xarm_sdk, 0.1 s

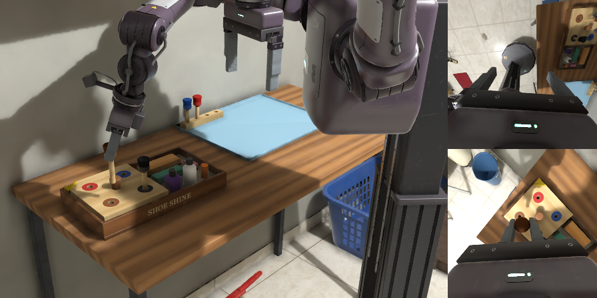R 559 -39 181, 34 -2 -94, -3 -100 1, 29. L 272 133 418, 0 0 -100, 52 -85 0, 110. Base. Camera 366 1067 734, -5 -89 -44, -100 5 1
right.set_servo_cartesian([559.4, -38.6, 181.3, 179.5, -19.9, -1.3])
right.set_gripper_position(221)
left.set_servo_cartesian([271.6, 132.6, 418.1, 179.9, 0.1, 31.5])
left.set_gripper_position(850)
base.move(0.0, 0.0, 0.0)

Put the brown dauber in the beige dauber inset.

right.set_servo_cartesian([565.4, -25.0, 155.6, 179.4, -20.3, -0.8])
right.set_gripper_position(184)
left.set_servo_cartesian([271.7, 133.3, 418.0, 180.0, 0.1, 31.5])
